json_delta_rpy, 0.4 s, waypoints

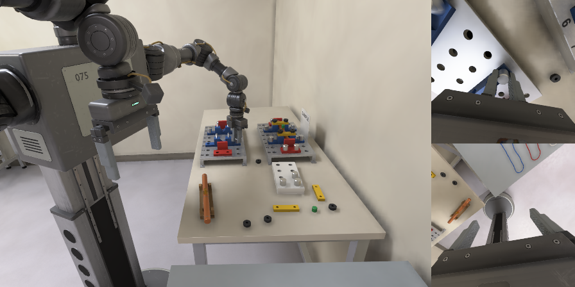R 352 -159 389, 0 0 -100, 0 -100 0, 110. L 261 612 69, 0 0 -100, 86 -50 0, 23. Camera 680 -471 611, -40 81 -43, 90 42 -6

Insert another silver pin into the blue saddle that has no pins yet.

{"right": {"position": {"x": 0.0, "y": 0.1, "z": 0.0}}, "left": {"position": {"x": 0.1, "y": 0.2, "z": -0.2}, "rotation": {"roll": 0.0, "pitch": 0.1, "yaw": 0.1}, "grip": 0.34}}
